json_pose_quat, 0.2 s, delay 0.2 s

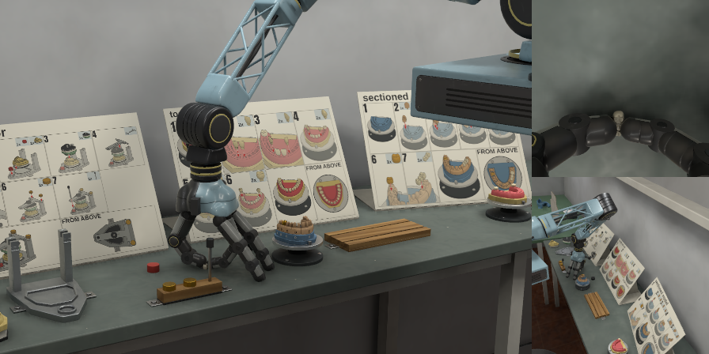R 583 295 7, -1 0 -100, -89 -46 1, 3, tips 0 -16 158, 30 113 166, 0 10 160, -30 113 166. Camera -631 1381 600, 68 -69 -25, -71 -70 1
{"arm": {"position": [0.583, 0.295, 0.007], "rotation": [0.005, 0.854, -0.521, -0.005], "gripper": 0.003, "thumb": [0.000, -0.016, 0.158], "index": [0.030, 0.113, 0.166], "middle": [0.000, 0.010, 0.160], "ring": [-0.030, 0.113, 0.166]}}

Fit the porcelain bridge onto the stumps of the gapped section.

{"arm": {"position": [0.585, 0.296, 0.045], "rotation": [-0.001, 0.858, -0.513, 0.000], "gripper": 0.000, "thumb": [0.000, -0.013, 0.156], "index": [0.030, 0.101, 0.173], "middle": [0.000, 0.005, 0.157], "ring": [-0.030, 0.101, 0.174]}}
